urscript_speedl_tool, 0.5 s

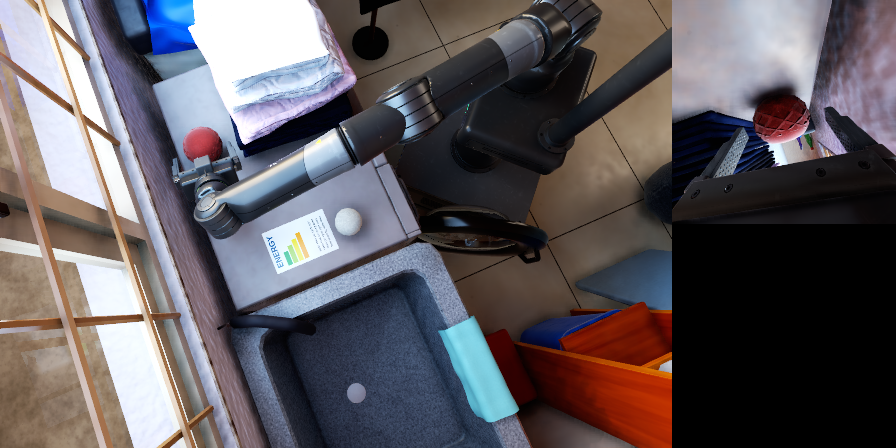R -298 917 327, -35 59 73, -93 -10 -37, 110. Camera 1815, 0 98 18, 100 0 0

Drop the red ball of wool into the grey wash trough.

speedl(in_tool([-0.003, -0.004, 0.078, 0.03, 0.00, 0.00]), a=5)
rq_move(89)
